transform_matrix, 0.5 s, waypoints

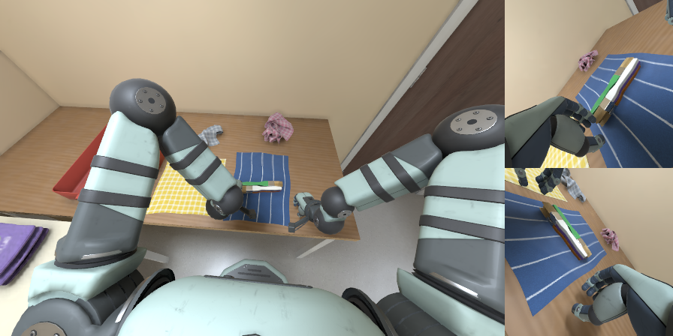R 369 -141 46, 0 0 -100, 98 18 0, 24, tips 13 21 105, 17 58 105, 3 58 105, -11 58 102. L 395 84 66, 8 -1 -100, -100 5 -8, 23, tips 13 -23 104, 17 -57 105, 3 -59 105, -11 -58 102. Base. Head 5 55. Camera 126 6 641, 57 5 -82, 9 -100 0
right matrix: -0.180 0.984 0.001 0.369 0.984 0.180 0.003 -0.141 0.003 0.002 -1.000 0.046; gripper: 0.024; thumb: 0.013 0.021 0.105; index: 0.017 0.058 0.105; middle: 0.003 0.058 0.105; ring: -0.011 0.058 0.102
left matrix: -0.053 -0.995 0.081 0.395 -0.999 0.052 -0.011 0.084 0.006 -0.082 -0.997 0.066; gripper: 0.023; thumb: 0.013 -0.023 0.104; index: 0.017 -0.057 0.105; middle: 0.003 -0.059 0.105; ring: -0.011 -0.058 0.102
base: 0.000 0.000 0.000
head: 0.088 0.961

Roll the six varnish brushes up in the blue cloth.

right matrix: -0.124 0.992 -0.001 0.349 0.992 0.124 0.002 -0.097 0.002 -0.001 -1.000 0.032; thumb: 0.013 0.020 0.105; index: 0.017 0.058 0.106; ring: -0.010 0.058 0.102
left matrix: -0.084 -0.996 0.017 0.355 -0.996 0.084 -0.003 0.098 0.002 -0.017 -1.000 0.040; gripper: 0.024; thumb: 0.013 -0.021 0.105; index: 0.017 -0.058 0.105; middle: 0.003 -0.057 0.105; ring: -0.011 -0.058 0.103
